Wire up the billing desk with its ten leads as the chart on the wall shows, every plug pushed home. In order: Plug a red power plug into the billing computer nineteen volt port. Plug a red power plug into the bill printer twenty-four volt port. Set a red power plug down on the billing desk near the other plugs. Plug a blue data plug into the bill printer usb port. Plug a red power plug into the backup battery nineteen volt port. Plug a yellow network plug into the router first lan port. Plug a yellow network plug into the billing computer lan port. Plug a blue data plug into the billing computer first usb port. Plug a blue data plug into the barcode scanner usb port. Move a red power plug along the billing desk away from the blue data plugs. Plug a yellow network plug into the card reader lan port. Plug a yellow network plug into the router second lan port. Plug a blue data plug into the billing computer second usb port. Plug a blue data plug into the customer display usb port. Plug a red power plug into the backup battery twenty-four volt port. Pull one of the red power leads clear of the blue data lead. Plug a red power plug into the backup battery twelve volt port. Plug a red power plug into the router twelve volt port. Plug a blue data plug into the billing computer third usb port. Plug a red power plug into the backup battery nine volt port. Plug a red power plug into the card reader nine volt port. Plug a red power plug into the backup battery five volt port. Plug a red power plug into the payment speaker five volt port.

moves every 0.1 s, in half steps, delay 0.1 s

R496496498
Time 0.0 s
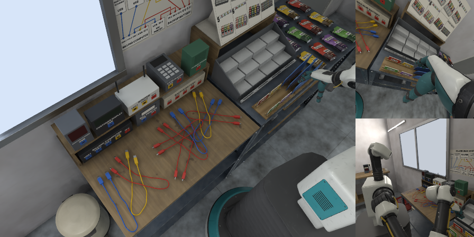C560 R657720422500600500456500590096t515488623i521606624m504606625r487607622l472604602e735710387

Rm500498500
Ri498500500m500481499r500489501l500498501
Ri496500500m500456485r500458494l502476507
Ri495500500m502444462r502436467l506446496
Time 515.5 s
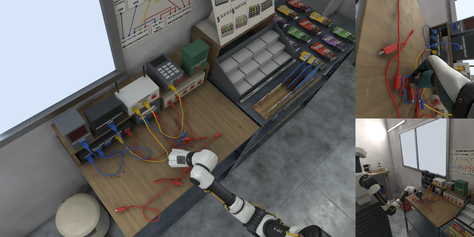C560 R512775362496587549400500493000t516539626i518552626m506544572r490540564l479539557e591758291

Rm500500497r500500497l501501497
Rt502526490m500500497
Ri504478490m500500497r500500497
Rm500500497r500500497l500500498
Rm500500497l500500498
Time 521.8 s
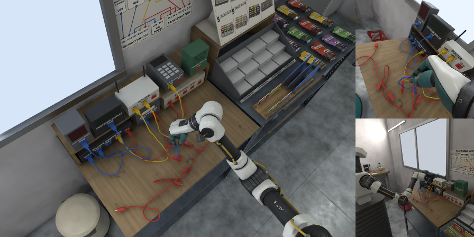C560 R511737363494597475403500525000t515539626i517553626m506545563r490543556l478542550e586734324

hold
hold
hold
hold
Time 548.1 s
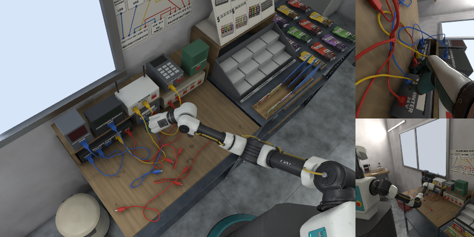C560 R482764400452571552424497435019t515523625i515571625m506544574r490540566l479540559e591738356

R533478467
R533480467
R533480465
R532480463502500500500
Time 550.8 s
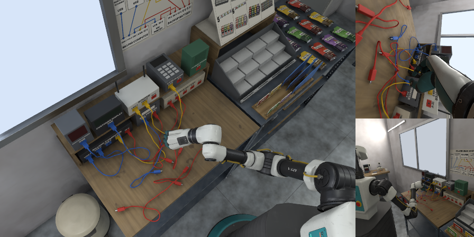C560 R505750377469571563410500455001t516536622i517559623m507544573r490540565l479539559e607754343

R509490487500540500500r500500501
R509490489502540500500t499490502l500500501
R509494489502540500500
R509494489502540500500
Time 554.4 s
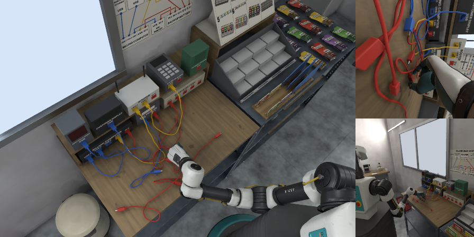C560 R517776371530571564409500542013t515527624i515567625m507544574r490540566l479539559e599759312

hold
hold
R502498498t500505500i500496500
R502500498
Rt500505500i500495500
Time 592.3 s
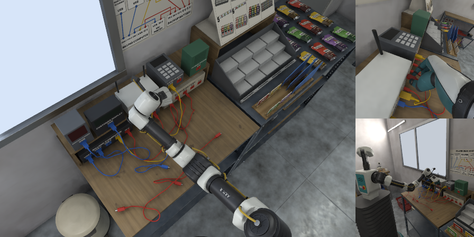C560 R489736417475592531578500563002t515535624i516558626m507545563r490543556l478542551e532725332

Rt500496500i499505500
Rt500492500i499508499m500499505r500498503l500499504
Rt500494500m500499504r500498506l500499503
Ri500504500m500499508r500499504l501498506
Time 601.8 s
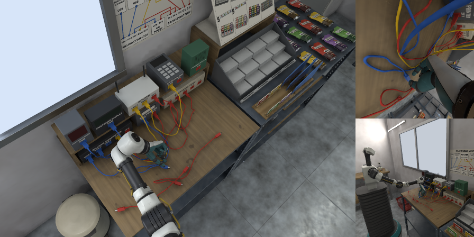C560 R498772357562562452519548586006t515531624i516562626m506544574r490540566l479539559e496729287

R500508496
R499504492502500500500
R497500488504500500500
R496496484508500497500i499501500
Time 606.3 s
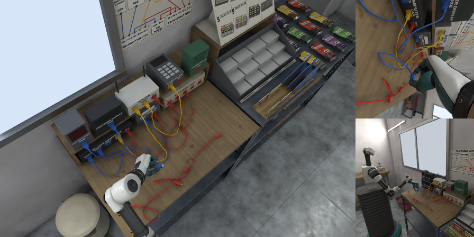C560 R491754345567571522469500595004t515534624i516560626m507545563r490542556l478542551e503756255

R484488483500460500500
R484492483500460500500
R484492483500460500500
R482494484500460500500
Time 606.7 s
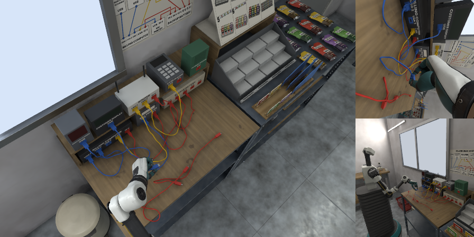C560 R486753343557571542441500580004t515534624i516560626m507545563r490542556l478542551e507759248

R483494486500460500500
R483494488500460500500
R483496488500460502500
R483498490500460502500
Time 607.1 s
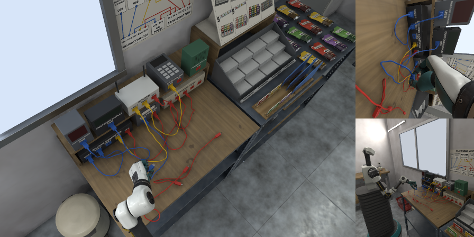C560 R482752341543571556420500561004t515534624i516560626m507545563r490542556l478542551e512761245

R483500490500458500500
R481502492500458500500
R481502494500460500500
R481502494500460502500
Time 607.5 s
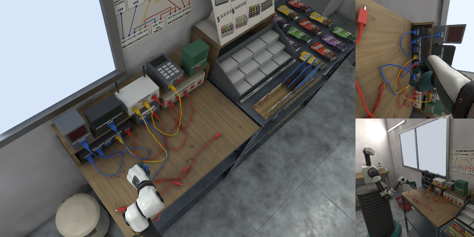C560 R478753340525570566406500535004t515534624i516560626m507545563r490542556l478542551e522762247

R481502496500460502500
R482504498498460500500
R482506500498460500500
R482506502500458500500
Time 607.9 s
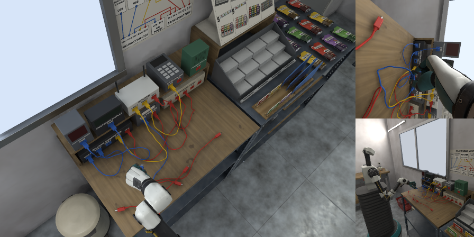C560 R474754340506571571400500508004t515534624i516560626m507545563r490542556l478542551e536760254

R482506504500460502500
R482506506500458502500
R483508508498458500500
R483508510498458500500
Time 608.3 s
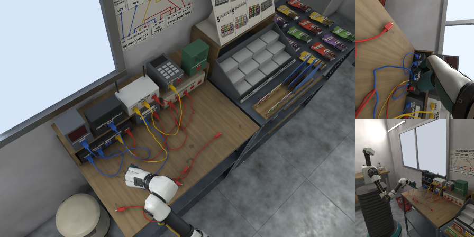C560 R469756341485571569402501479004t515534624i516560626m507545563r490542556l478542551e548754262

R481508510500460502500
R481508512500460502500
R479508516500460500500
R476512522500460500500
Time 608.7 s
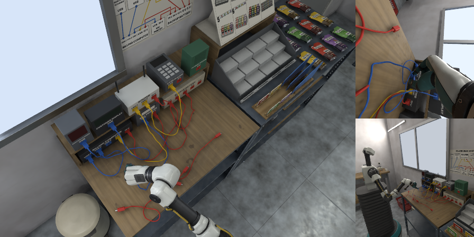C560 R466758343468570564410500455004t515534624i516560626m507545563r490542556l478542551e551749269

R469518531498462500500
R454524547498472500500
R440530564500484500500
R436530569
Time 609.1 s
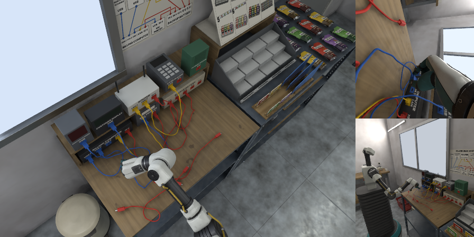C560 R456764353454571554423500436004t515534624i516560626m507545563r490542556l478542551e535745279

R442524564
R453516555
R462510546
R475506533
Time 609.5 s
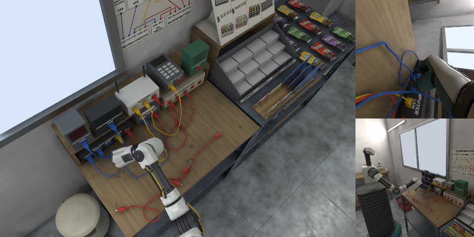C560 R445769365454571554424500435004t515534624i516560626m507545563r490542556l478542551e518739286

R484500522
R491498511
R492496505
R496498500500500500500
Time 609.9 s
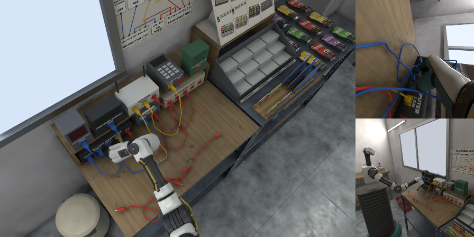C560 R443770369454571554424500435004t515534624i516560626m507545563r490542556l478542551e513736288

hold
hold
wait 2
R500498502497496508500
R501498508496494517500
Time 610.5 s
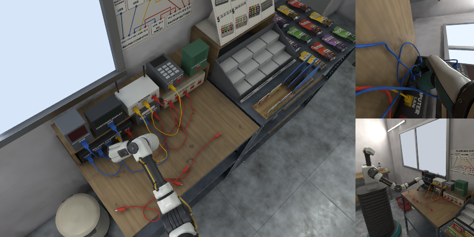C560 R442770369454571554424500435004t515534624i516560626m507545563r490542556l478542551e513735289

R501498512494494519500
R499498510496494517500
R495496509
R494496505
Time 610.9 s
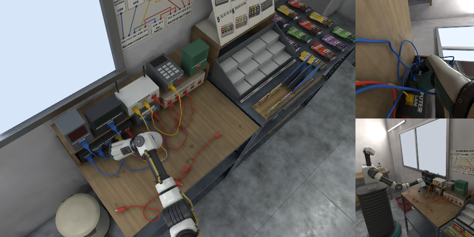C560 R442770371444567549427489432004t515534624i516560626m507545563r490542556l478542551e513731292

R492494503
R494494503500500500500
R496496500
hold
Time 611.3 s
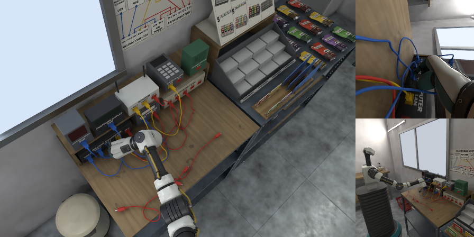C560 R441770373443566548428488432004t516534624i516560626m507545563r490542556l478542551e511728294

R498496500
hold
hold
R496496502502500498500t503532486i506468484r500501499
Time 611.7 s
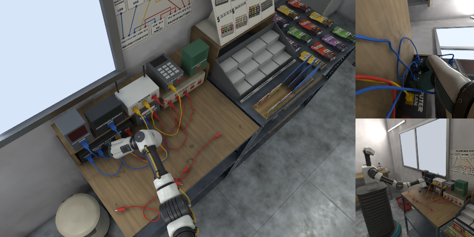C560 R440770373443566548428488432003t516534624i516560626m507545563r490542556l478542551e510727294

R495496507502498498500t504535483i507465481
R493496511t504536482i507464480
R493494513502500500500
R493494513
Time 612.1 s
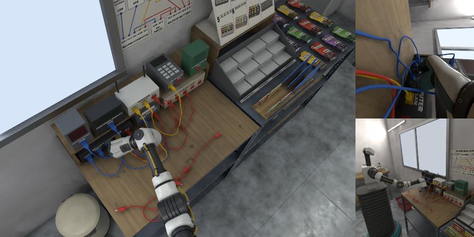C560 R440771374443567548429488431003t516535624i516560626m507545563r490543556l478542551e507722297

R493492513
R493494513
R497494510
R497494508
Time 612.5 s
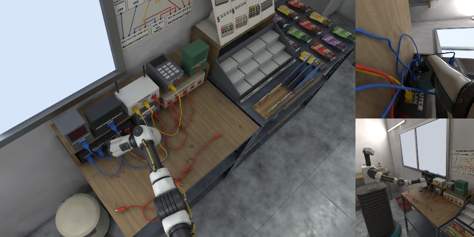C560 R439771375443567547429488430002t516536624i517560626m507545563r490543556l478542551e505718298

R495496507
R494496503
R496494496
R499496492
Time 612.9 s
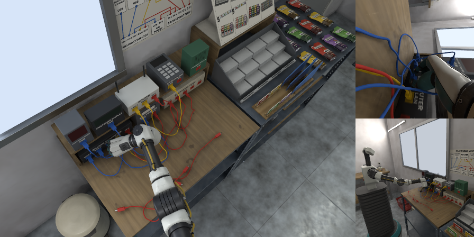C560 R439770375443567548429489431002t516536624i517561626m507545563r490543556l478542551e505718298

R501496492
R501494492
hold
hold
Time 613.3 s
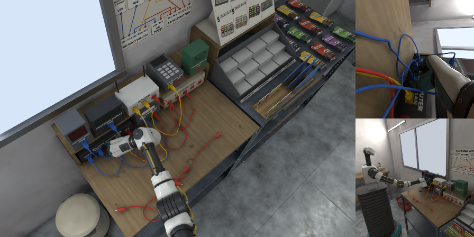C560 R439770375443566549428489431003t515535624i516560626m507545563r490543556l478542551e508725296

hold
Rt504532485i506466483m500500501r500500501
Rt502516494i503482492m500500502r500499504l501498502
Rt500497499i500501498m500499506r500498508l500499505
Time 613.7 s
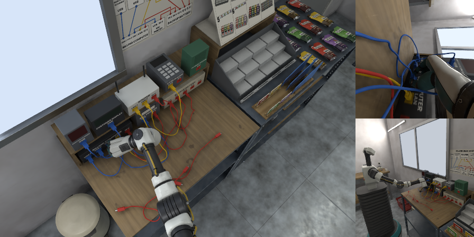C560 R439770374443566549428489431003t515535624i516560626m507545563r490542557l478541551e508725295

Rt500490500i499508499m500499506r500499505l500498505
R501496494t500490500i498509500m500499505
Rt500491501i498509501r500500502l500500502
Rt500497500i499503500m500500502l501500502
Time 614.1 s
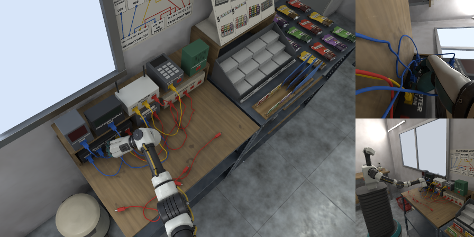C560 R439770374443566549428489431015t515526624i515568625m507544570r490541562l478539556e508725295

Rm500500502r500500502
R503488494t500501500i500498500r500500502l501500502
R509472485t500501500m499500502
R520458474m499500502
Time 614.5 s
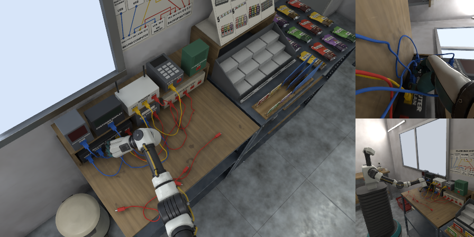C560 R440769373443566549428489431017t515524624i515569625m507544572r490541565l479539559e510727294

R529448463m500500502r500499501l500500501
R534448456m500500502
R536452454
R534462454
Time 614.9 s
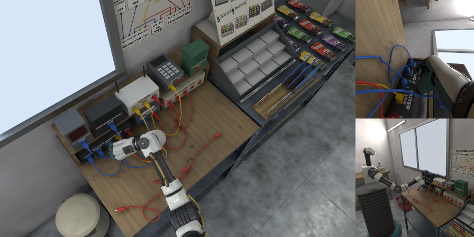C560 R447759366443566549428489431016t515525624i515569625m506543574r490540566l479539560e523736289

R530470459
R527478465
R521482472
R514488481
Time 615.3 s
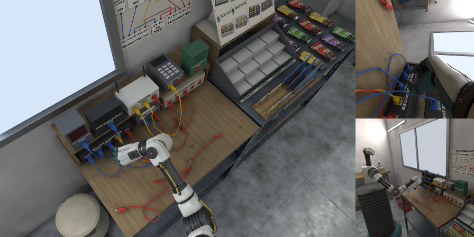C560 R453755359443566549428489431016t515525624i515569625m506543574r490540566l479539560e533739286

R505492489
hold
hold
hold
hold
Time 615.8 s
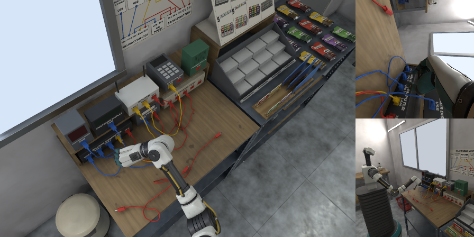C560 R453754358443566549428489431016t515525624i515569625m506543574r490540566l479539560e535739286

B499498501
B498494504
B496490507
B494485510
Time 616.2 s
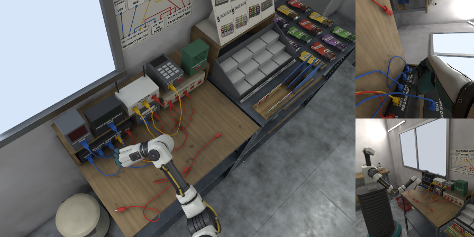C560 R453754358443566548429489430016t515525624i515569625m506543574r490540566l479539560e536739287

B492481513
B491477516
B489473518
B488470520
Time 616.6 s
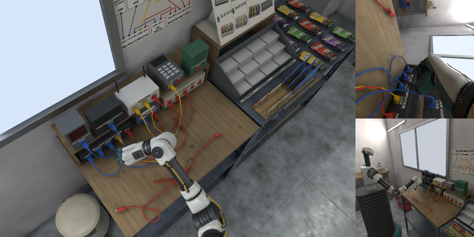C560 R456754359441566545432489427016t515525624i515569625m506543574r490540566l479539560e542739292

B487467523
B486464525
B485461526
B484458528
